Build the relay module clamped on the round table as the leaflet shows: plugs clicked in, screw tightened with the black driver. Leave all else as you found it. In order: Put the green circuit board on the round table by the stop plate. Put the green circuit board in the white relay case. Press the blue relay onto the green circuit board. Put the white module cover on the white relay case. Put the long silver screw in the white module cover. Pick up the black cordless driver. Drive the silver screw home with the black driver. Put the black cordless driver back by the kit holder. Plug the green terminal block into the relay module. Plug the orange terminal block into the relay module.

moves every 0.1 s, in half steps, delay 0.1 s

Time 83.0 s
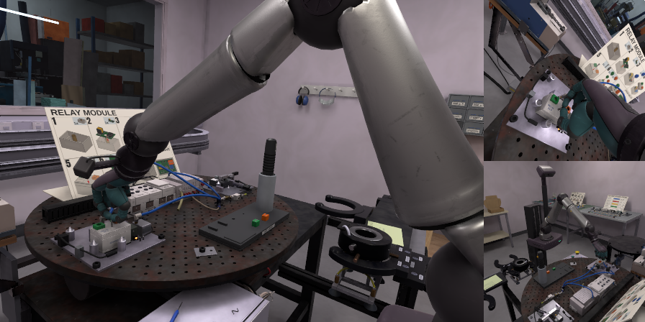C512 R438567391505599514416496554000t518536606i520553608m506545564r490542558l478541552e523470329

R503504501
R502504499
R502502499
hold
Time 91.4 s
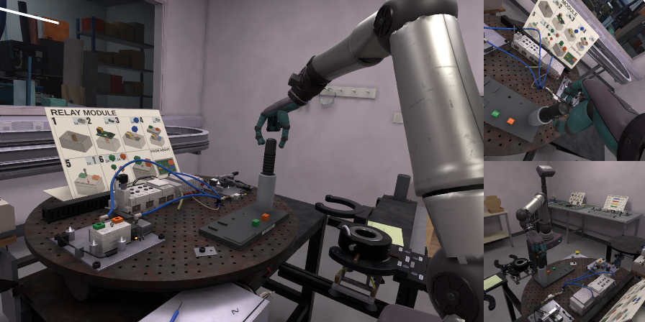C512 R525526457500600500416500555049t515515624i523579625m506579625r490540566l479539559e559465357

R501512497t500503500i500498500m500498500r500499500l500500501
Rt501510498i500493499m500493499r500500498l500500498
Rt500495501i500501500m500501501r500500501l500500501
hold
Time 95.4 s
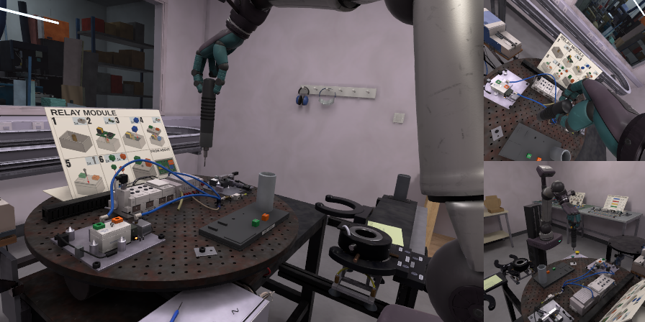C512 R480493422500600500416500555025t515527624i524568625m506567625r489543556l478542551e552459338

R399498420
R401500418
R399500419
R402504422
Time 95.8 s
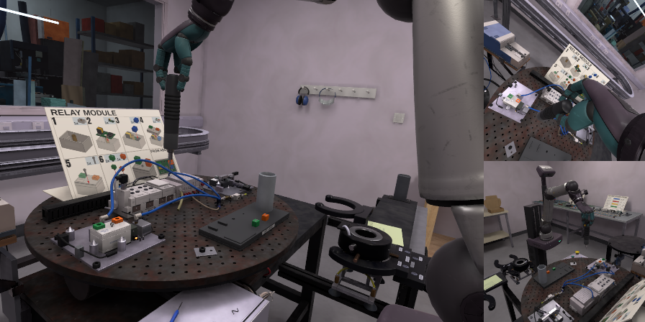C512 R461493408500600500416500555025t515527624i524568625m506567625r489543556l478542551e548459334

R405510425
R416524431
R429542443
R448558458
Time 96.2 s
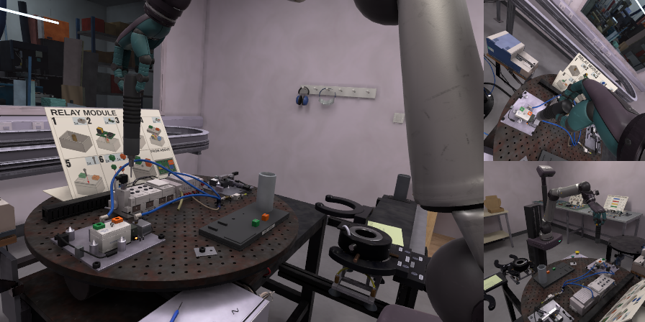C512 R445496395500600500416500555025t515527624i524568625m506567625r489543556l478542551e541461332

R466568472t502523492i498488497m500489496
R483572483
R495570491
R501562497
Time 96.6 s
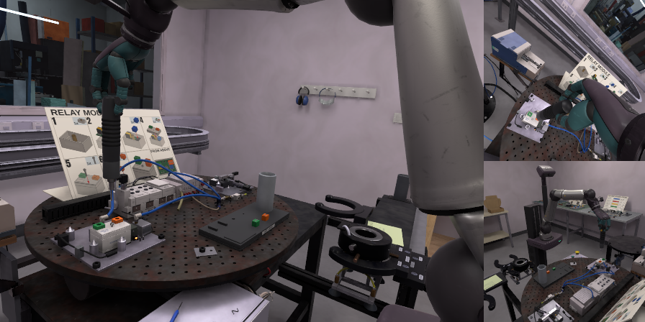C512 R438508391500600500416500555025t515528624i524568625m506567625r489543556l478542551e538462331

R502550499
R502532499
hold
hold
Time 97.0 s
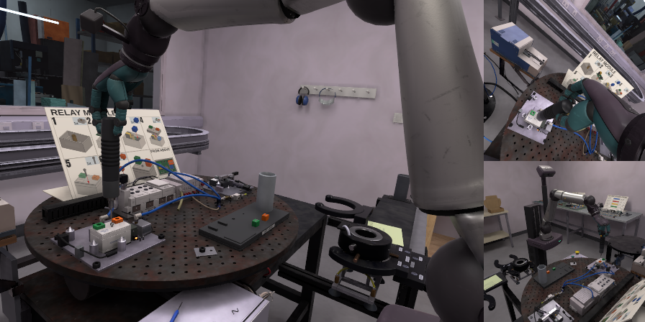C512 R438517390500600500416500555025t515528624i524568625m506567625r489543556l478542551e538462330

hold
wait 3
R503498503
hold
hold
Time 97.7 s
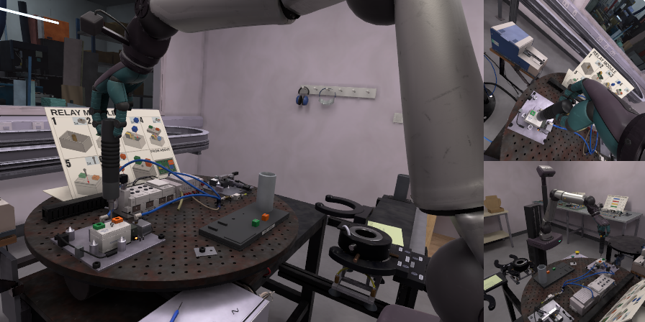C512 R438517390500600500416500555025t515528624i524568625m506567625r490543556l478542551e538462330

hold
hold
hold
hold
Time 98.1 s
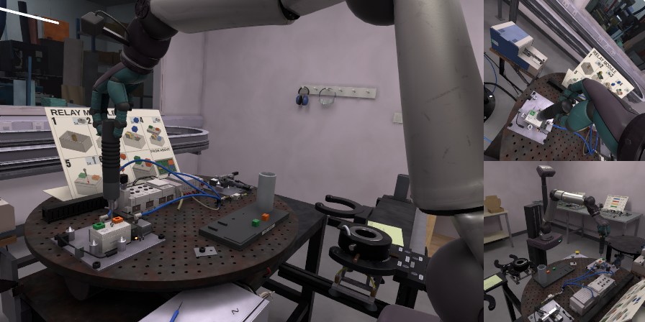C512 R438518391500600500416500555025t515528624i524568625m506567625r489543556l478542551e538462330

R504498499
R504502499
R504504499
hold
hold
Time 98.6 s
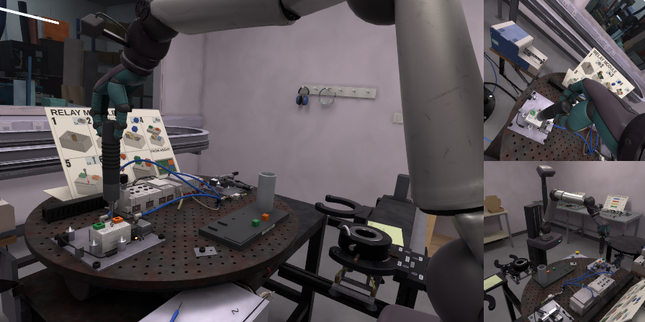C512 R438518391500600500416500555025t515528624i524568625m506567625r489543556l478542551e538462330

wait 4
R503498501
hold
hold
R504498499
hold
hold
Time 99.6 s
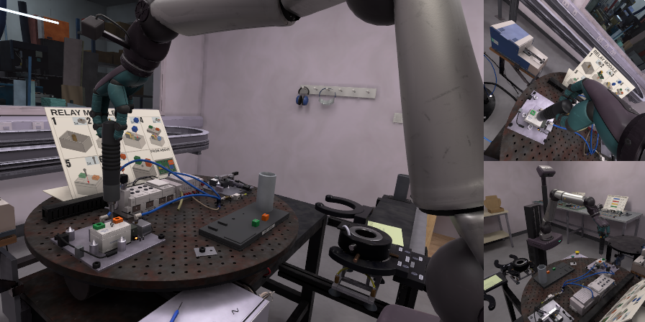C512 R438519391500600500416500555025t515528624i524568625m506567625r489543556l478542551e538462330

hold
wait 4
Rt503522493i498487496m500490496
hold
hold
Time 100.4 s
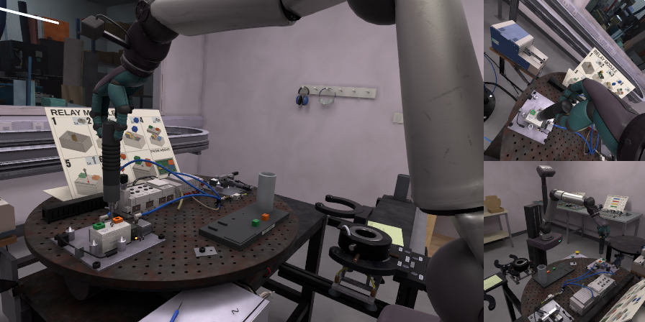C512 R439519390500600500416500555025t515528624i524568625m506567625r489543556l478542551e538462330

hold
Rt502523492i498486496
hold
hold
R503500501
